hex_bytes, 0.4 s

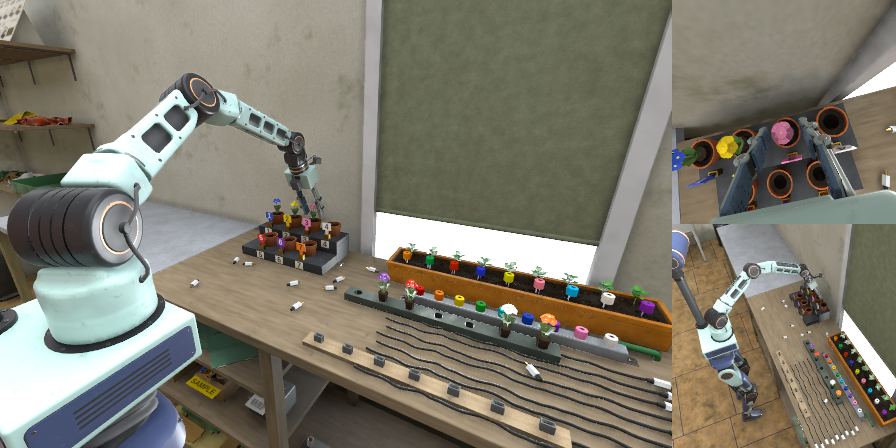R -86 355 1113, 20 91 37, 87 1 -49, 52. Base. Camera 516, 0 35 94, 100 1 0

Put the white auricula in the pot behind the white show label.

87480B6FE8008008009FD800800800
